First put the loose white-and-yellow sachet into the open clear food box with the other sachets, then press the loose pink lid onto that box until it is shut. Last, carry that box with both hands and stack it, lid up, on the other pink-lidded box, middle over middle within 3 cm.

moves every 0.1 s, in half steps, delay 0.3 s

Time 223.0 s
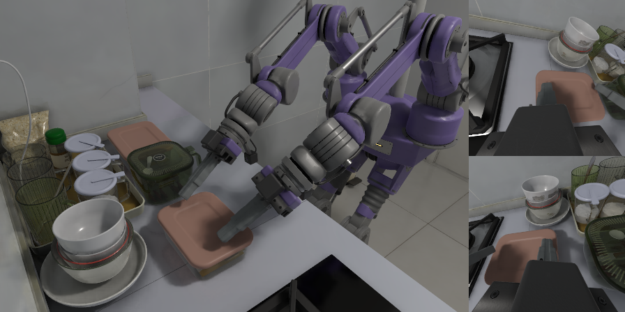C533 R477614386441552439450535579000e567554509 L497614359423560476448464577000e612550448

R497496499471506494540 L502492499519504522540
R496498500479504497540 L502494499514502516540
R496500500488504499540 L500498500506500508535
R500500500497502499531 L498500501502500504500
hold
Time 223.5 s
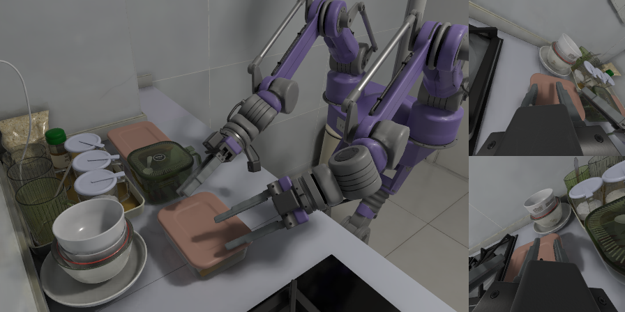C533 R476612385438536430458561568042e566553510 L497612359411544489461438568052e614553443

hold
R500518500 L500518500
R499534498 L499534503
R503532492 L494530507
R508520488 L490518511
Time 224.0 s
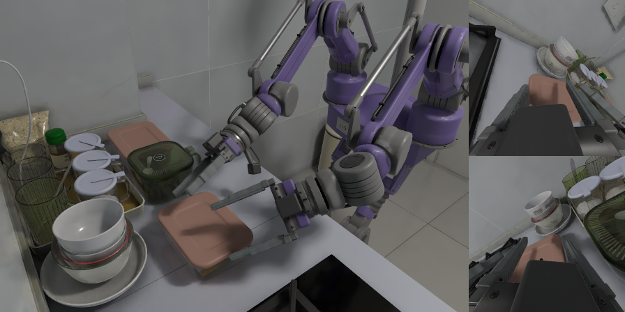C533 R476613385438534430459563567080e566554510 L497612359410542489462436567080e614554443

R511508486 L489510514
R511502486 L489504514
R508502490 L492500510
R508496490 L493494510
R508468490 L493468510
